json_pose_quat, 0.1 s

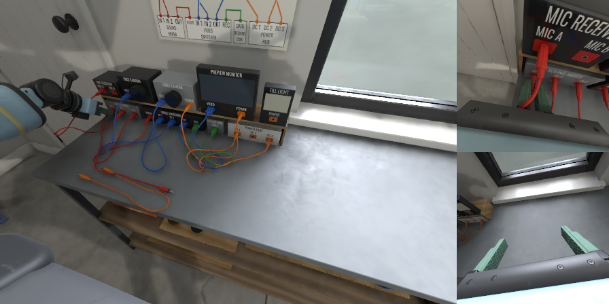R 504 -344 264, 70 11 -71, 15 -99 -1, 110. L 670 648 31, 70 -1 -72, -1 -100 1, 9. Base. Head 17 46. Camera 229 23 431, 67 21 -72, 29 -96 0
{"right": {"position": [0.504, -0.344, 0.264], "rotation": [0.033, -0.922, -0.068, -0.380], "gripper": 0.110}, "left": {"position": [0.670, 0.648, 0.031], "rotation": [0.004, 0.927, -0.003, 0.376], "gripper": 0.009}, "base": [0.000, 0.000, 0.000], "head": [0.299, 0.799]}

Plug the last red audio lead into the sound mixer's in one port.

{"right": {"position": [0.505, -0.343, 0.264], "rotation": [0.033, -0.922, -0.068, -0.379]}, "left": {"position": [0.682, 0.648, 0.031], "rotation": [0.003, 0.924, -0.002, 0.382], "gripper": 0.000}, "base": [0.000, 0.000, -0.001]}
